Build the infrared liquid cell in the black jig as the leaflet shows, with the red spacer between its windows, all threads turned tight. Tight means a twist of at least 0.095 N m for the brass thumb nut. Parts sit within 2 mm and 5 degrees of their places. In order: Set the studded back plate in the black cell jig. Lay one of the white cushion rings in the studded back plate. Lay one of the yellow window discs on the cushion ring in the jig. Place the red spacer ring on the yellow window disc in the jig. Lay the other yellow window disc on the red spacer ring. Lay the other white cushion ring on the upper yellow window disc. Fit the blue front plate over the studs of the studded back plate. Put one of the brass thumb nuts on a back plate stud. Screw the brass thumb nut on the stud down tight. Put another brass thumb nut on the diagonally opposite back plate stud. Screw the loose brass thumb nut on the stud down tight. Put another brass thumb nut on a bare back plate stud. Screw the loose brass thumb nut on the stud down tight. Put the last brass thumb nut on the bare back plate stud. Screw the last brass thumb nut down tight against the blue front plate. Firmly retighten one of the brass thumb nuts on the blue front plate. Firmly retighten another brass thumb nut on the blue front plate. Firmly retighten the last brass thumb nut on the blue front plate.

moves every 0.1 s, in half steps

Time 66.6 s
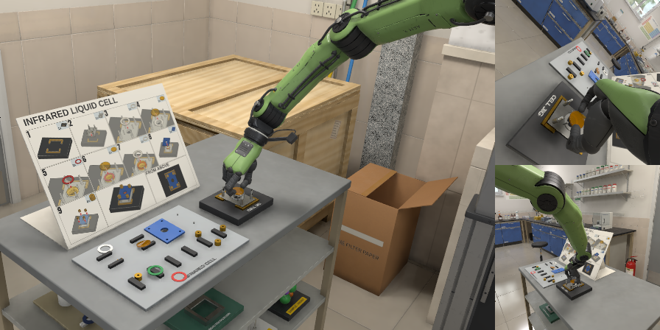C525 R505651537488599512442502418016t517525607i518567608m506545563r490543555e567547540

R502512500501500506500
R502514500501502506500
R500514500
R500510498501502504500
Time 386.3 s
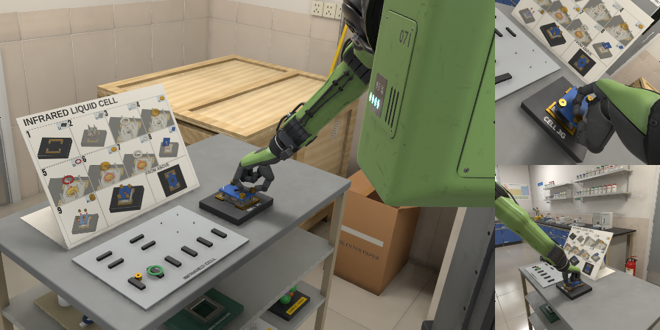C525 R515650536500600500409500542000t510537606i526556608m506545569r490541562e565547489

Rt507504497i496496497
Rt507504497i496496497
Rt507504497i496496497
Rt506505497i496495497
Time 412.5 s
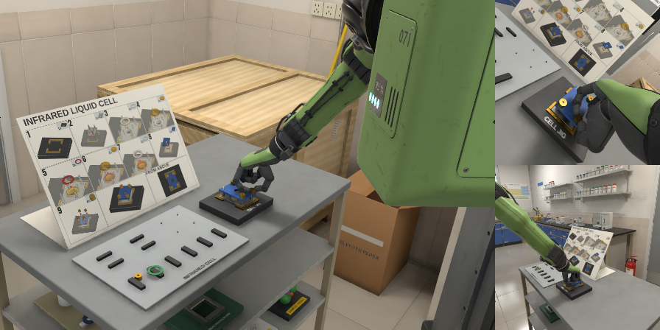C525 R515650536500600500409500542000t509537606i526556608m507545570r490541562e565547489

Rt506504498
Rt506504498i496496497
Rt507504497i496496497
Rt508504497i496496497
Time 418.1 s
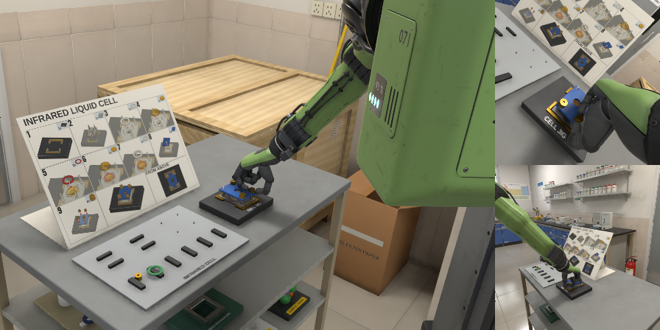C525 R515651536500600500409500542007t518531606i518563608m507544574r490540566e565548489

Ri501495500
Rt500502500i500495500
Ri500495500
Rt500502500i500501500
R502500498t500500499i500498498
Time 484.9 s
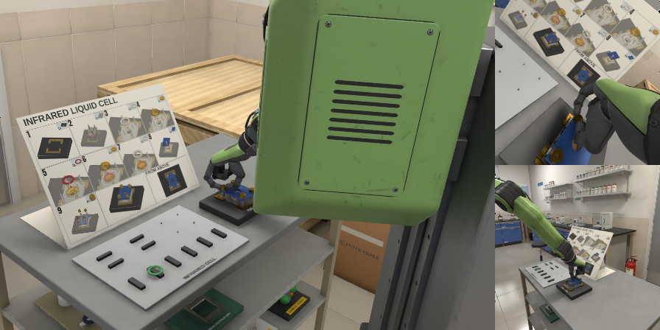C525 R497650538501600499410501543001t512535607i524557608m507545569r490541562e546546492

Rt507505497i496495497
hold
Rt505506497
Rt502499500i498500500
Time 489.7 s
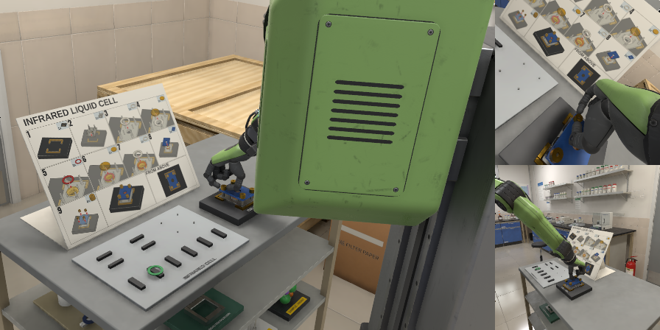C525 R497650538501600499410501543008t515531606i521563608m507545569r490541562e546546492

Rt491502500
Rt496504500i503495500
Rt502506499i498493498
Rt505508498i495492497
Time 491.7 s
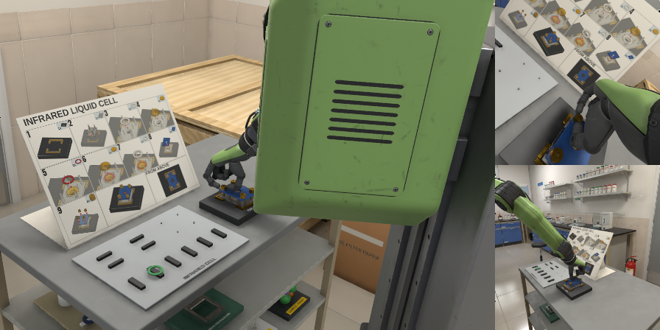C525 R497650538501600499410501543008t513531606i523562608m507545569r490541562e546546492

Rt494504500i505495500
Rt500505500i500494499
Rt504507499i496492498
Rt505508498i495492497
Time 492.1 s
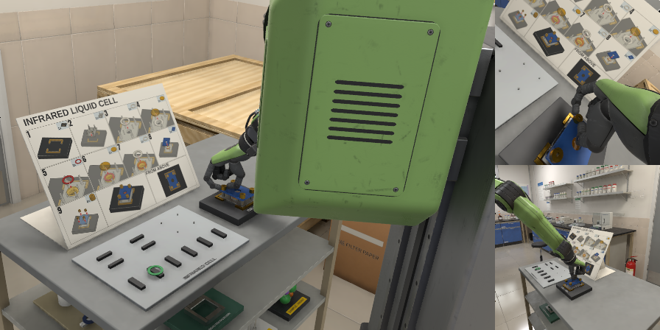C525 R497650538501600499410501543000t509536606i527555608m507545569r490541562e546546492

Rt505504499i496495498
Rt505504498
Rt506503498i496496497
Rt506504498
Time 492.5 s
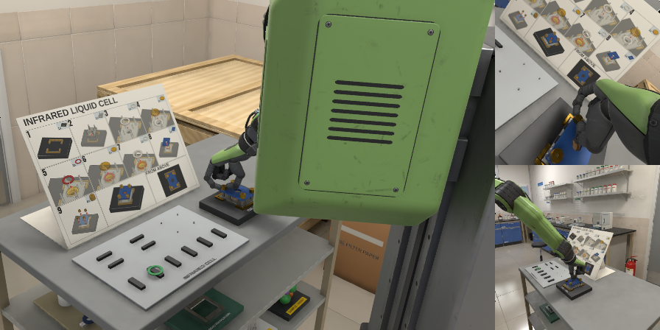C525 R497650538501600499410501543000t510536607i525556609m507545569r490541562e546546492

Rt507504497i496496497
Ri496496497
Rt506505497
Rt506506497i498494497
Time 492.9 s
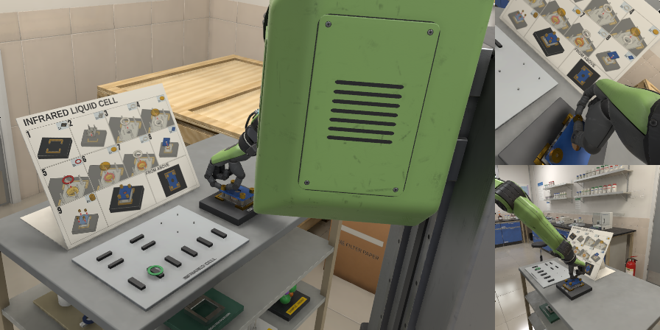C525 R497650538501600499410501543003t515534607i520558609m507545569r490541562e546546492

Ri499494497
Rt502499499i498502499
Rt501498499i499505499
R500500498t500498500i501505500
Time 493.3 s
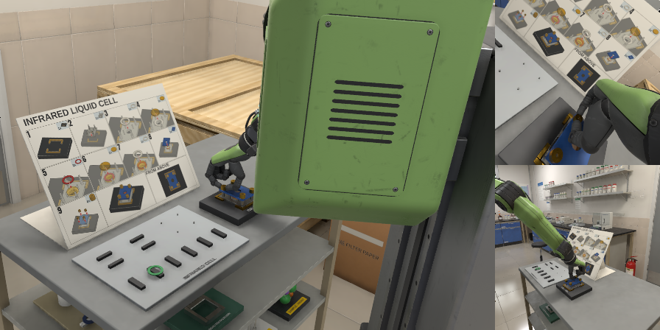C525 R497650538501600499410501543005t518533606i518560608m507545569r490541562e546546492

Rt496499500i504502500
Rt492500500i508499500
Rt489502500i510496500
Rt491503500i506495500
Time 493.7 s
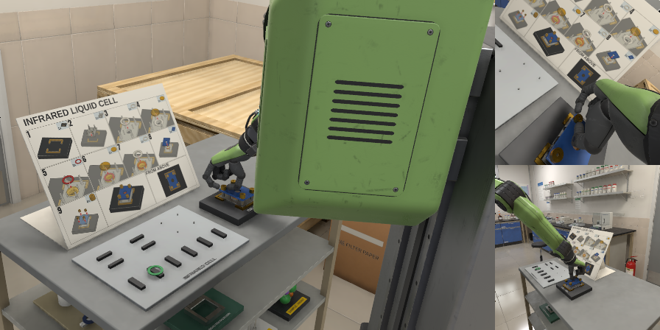C525 R497650538501600499410501543006t511532606i526561608m507545569r490541562e546546492

Rt497504500i502494499
Rt503506499i497493498
Rt506508498i496492497
Rt506505499i496495498
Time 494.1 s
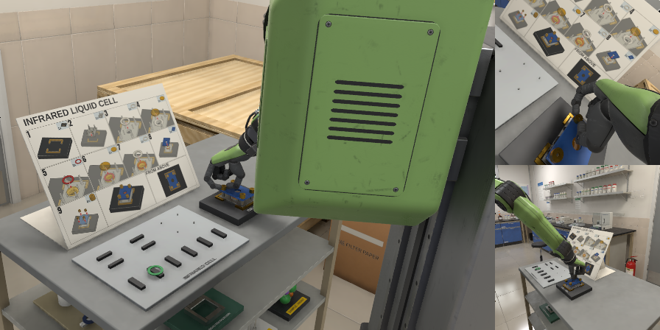C525 R497650538501600499410501543000t509537606i527555607m507545569r490541562e546546492

hold
hold
Rt506504497i496496497
Rt507504497i496496497
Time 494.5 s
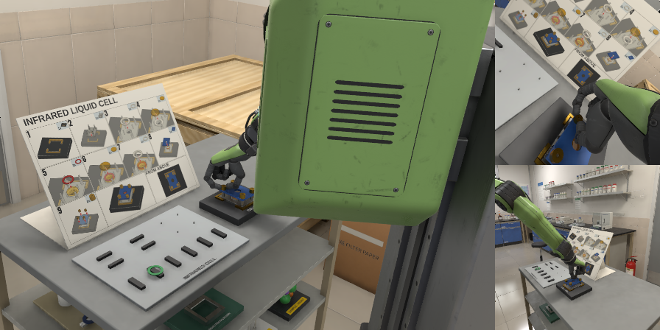C525 R497650538501600499410501543000t510536607i525556608m507545569r490541562e546546492

Rt507504497i495496497
Rt507505497i496495497
Ri497495497
Rt505506497
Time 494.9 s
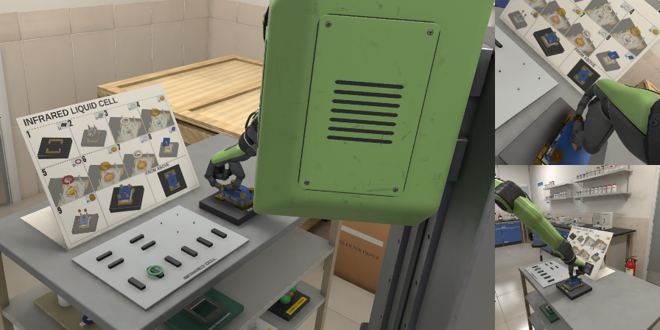C525 R497650538501600499410501543003t516534607i520558608m507545569r490541562e546546492

Rt502505497
Rt502502499i500499499
Rt501498499i499504499
Rt501497500
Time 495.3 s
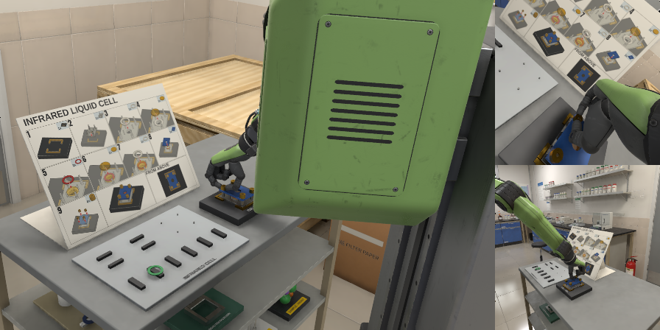C525 R497650538501600499410501543004t518533606i519560608m507545569r490541562e546546492

hold
hold
Rt499500500i501501501
hold
Ri500501500m500500501
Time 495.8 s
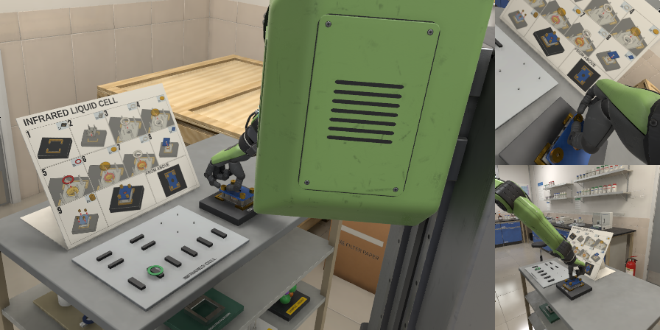C525 R497650538501600499410501543008t518531606i519563608m507545569r490541562e546546492

Rt500499500i499502500m500499504r500499503
Rr500499504
Rt500504500i500496500m499499504
Rt500505500r500500502
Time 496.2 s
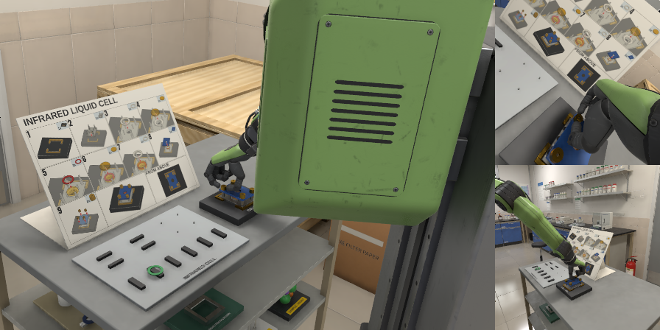C525 R497650538501600499410501543006t518532606i518562608m506544574r490540565e546546492

Ri501495500
Rt500499500i500495500
Ri500499499
Rt500501498i500497498m500500498r500500499
Rt501504497i501496497m500500497r500500497
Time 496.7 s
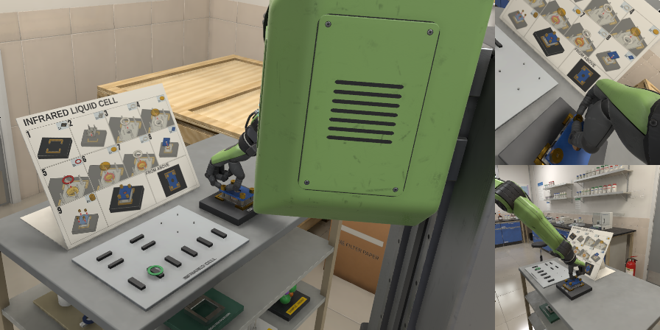C525 R497650538501600499410501543004t518532606i518559608m506544574r490540566e546546492

hold
Rt500504499i501495499m500500497r500500497
Ri501495498m500500497r500500497
Rm500500497
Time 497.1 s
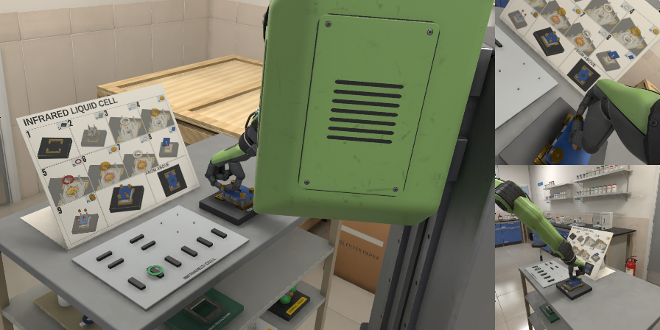C525 R497650538501600499410501543003t518534606i519559608m506544570r490540562e546546492

Rm500500497r500500497
Rm500500497r500501497
hold
Rm501500497r500501498
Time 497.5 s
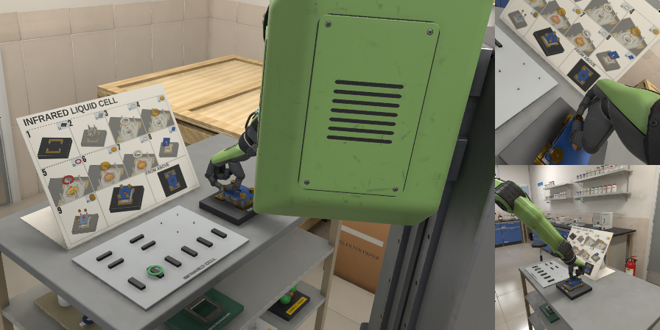C525 R497650538501600499410501543003t518534606i519559608m506544567r490541558e546546492

hold
Rm500500497r500501498
hold
hold
Rm500501499r500501499
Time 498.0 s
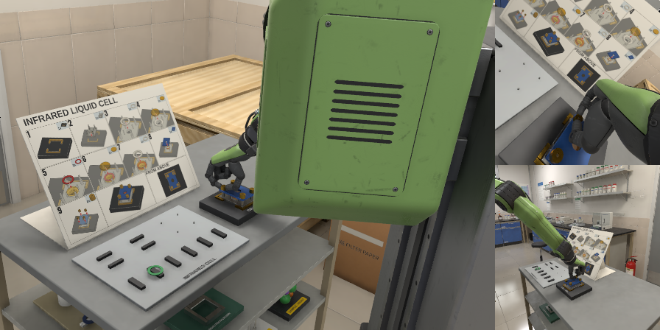C525 R497650538501600499410501543003t518534606i519559608m506545563r490543556e546546492

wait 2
Rt500503499i500499499m500499502r500499501
Rt500498500i500504500m500499503r500499502
Rt499498500i501505500m500499503r500499503
Rt496498500i505503500m500500503r500499503
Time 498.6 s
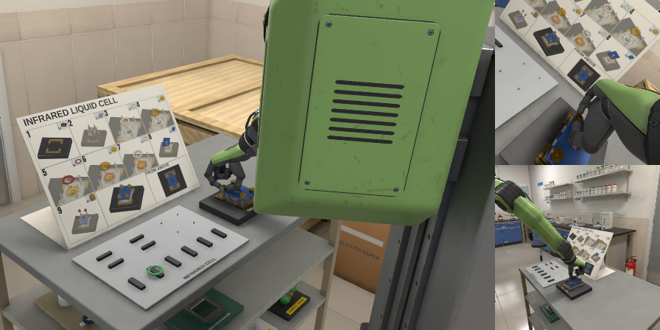C525 R497650538501600499410501543006t517532606i519563608m506544565r490542558e546546492

Rt492500500i508499500
Rt490502500i509496500m500500502r500500502
Rt493503500
Rt498504499i501495499m500500501
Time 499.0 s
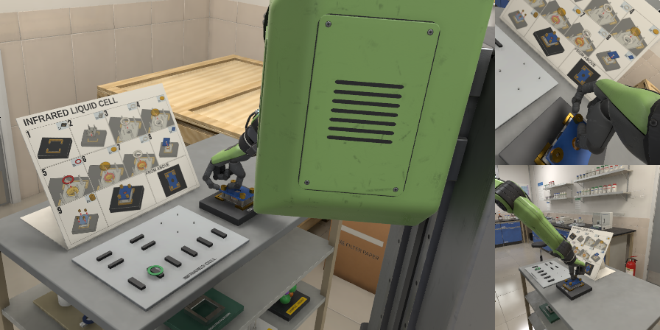C525 R497650538501600499410501543003t507534606i529559608m506544568r490542560e546546492

Rt503507499i497493498m500500501r500500501
Rt505508498i495492497
Rt505505499i496495498m500500501
Rt505504499r500500501
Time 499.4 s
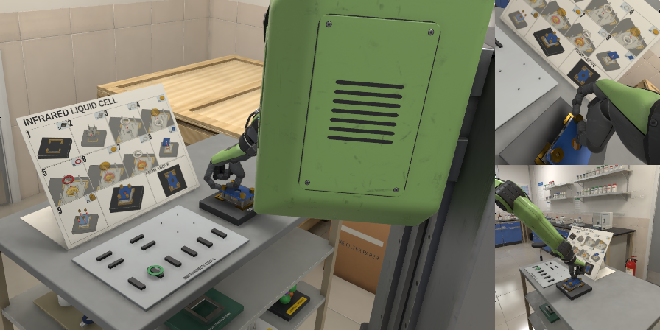C525 R497650538501600499410501543000t509537606i526556608m506544569r490542561e546546492

Rt506503498i496496498m500500501
Rt506504498
Rt507504497i496496497
Rt507505497i496496497
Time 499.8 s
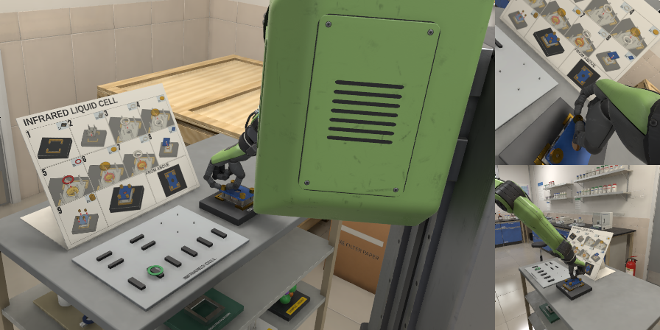C525 R497650538501600499410501543001t513535607i523558608m506544569r490542562e546546492

Rt507505497
Ri497495497
Rt505506497
Rt502499500i498501500
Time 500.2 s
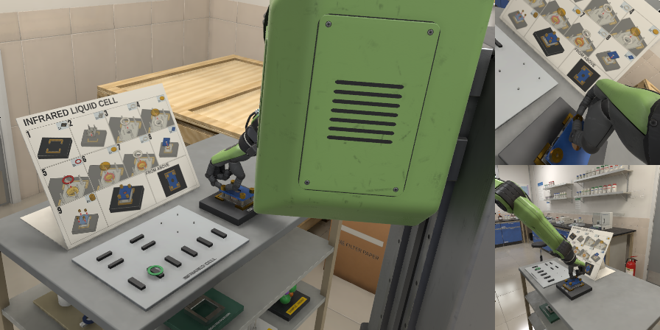C525 R497650538501600499410501543002t518534606i518559608m506544569r490542562e546546492

Rt502498499i499504500
Rt501497499i500505500
Rt498498500i503503500
Rt493500500i507500500
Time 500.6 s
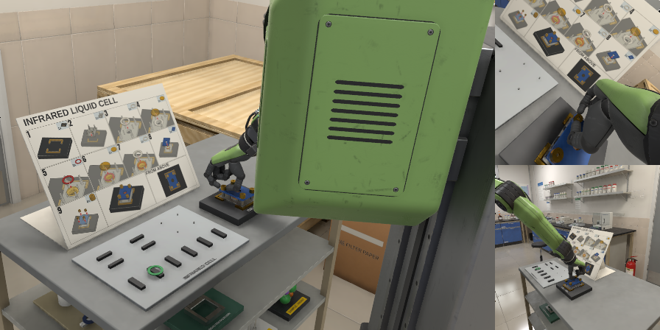C525 R497650538501600499410501543007t518531606i520563608m506544569r490542562e546546492

Rt489502500i510497500
Rt489503500i508496500
Rt495504500i504495499
Rt501506500i498493499
